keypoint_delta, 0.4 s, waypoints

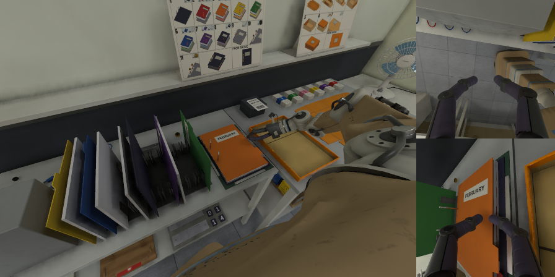R 211 557 543, -78 60 16, 62 74 27, 10, tips 0 -13 144, 0 14 146. L -509 257 -84, 0 100 0, 80 0 60, 30, tips 0 24 146, 0 -23 147. Base. Head -37 46. Camera 605, 0 72 69, 100 0 0

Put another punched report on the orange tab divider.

R501497500498499498511511504t500495501i500505501 L500500500503500502496500497i500500500 B500500500 E501500
